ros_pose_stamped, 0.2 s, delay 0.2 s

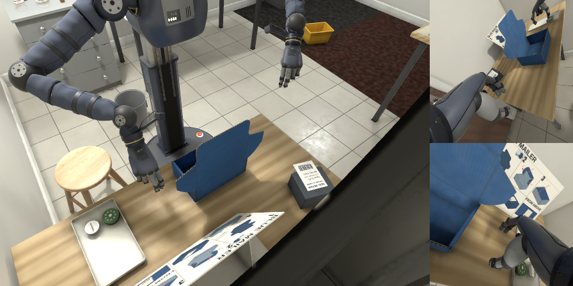R 472 -344 895, 0 1 -100, 99 -10 0, 71, tips 15 4 124, 24 89 125, 6 90 126, -10 40 66, -21 39 60. L 433 271 994, 13 -12 -98, -70 70 -18, 32, tips 15 -24 124, 24 -70 125, 6 -70 125, -10 -40 66, -21 -39 59. Base. Camera 991 -485 1665, -52 39 -76, 59 81 1
right_pose: {position: {x: 0.4721, y: -0.3440, z: 0.8946}, orientation: {x: -0.743, y: -0.669, z: -0.004, w: 0.001}}
right_gripper: {position: 0.0707}
right_thumb: {thumb_x: 0.0151, thumb_y: 0.0040, thumb_z: 0.1244}
right_index: {index_x: 0.0240, index_y: 0.0894, index_z: 0.1254}
right_middle: {middle_x: 0.0060, middle_y: 0.0900, middle_z: 0.1256}
right_ring: {ring_x: -0.0098, ring_y: 0.0401, ring_z: 0.0658}
right_little: {little_x: -0.0214, little_y: 0.0390, little_z: 0.0596}
left_pose: {position: {x: 0.4330, y: 0.2709, z: 0.9941}, orientation: {x: -0.381, y: 0.920, z: -0.081, w: 0.035}}
left_gripper: {position: 0.0317}
left_thumb: {thumb_x: 0.0152, thumb_y: -0.0237, thumb_z: 0.1244}
left_index: {index_x: 0.0239, index_y: -0.0702, index_z: 0.1251}
left_middle: {middle_x: 0.0059, middle_y: -0.0705, middle_z: 0.1249}
left_ring: {ring_x: -0.0098, ring_y: -0.0403, ring_z: 0.0656}
left_little: {little_x: -0.0215, little_y: -0.0388, little_z: 0.0593}
base: {forward: 0.0000, left: 0.0000, turn_left: 0.000}

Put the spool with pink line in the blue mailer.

right_pose: {position: {x: 0.4679, y: -0.4432, z: 0.8745}, orientation: {x: -0.764, y: -0.645, z: -0.004, w: 0.002}}
right_gripper: {position: 0.0713}
right_thumb: {thumb_x: 0.0152, thumb_y: 0.0033, thumb_z: 0.1244}
right_index: {index_x: 0.0239, index_y: 0.0896, index_z: 0.1254}
right_middle: {middle_x: 0.0060, middle_y: 0.0902, middle_z: 0.1256}
right_ring: {ring_x: -0.0098, ring_y: 0.0400, ring_z: 0.0653}
right_little: {little_x: -0.0215, little_y: 0.0392, little_z: 0.0600}
left_pose: {position: {x: 0.4332, y: 0.2711, z: 0.9940}, orientation: {x: -0.381, y: 0.920, z: -0.081, w: 0.035}}
left_gripper: {position: 0.0319}
left_thumb: {thumb_x: 0.0153, thumb_y: -0.0235, thumb_z: 0.1249}
left_index: {index_x: 0.0238, index_y: -0.0706, index_z: 0.1249}
left_middle: {middle_x: 0.0059, middle_y: -0.0706, middle_z: 0.1249}
left_ring: {ring_x: -0.0098, ring_y: -0.0404, ring_z: 0.0654}
left_little: {little_x: -0.0213, little_y: -0.0385, little_z: 0.0599}
base: {forward: -0.0002, left: 0.0000, turn_left: 0.000}
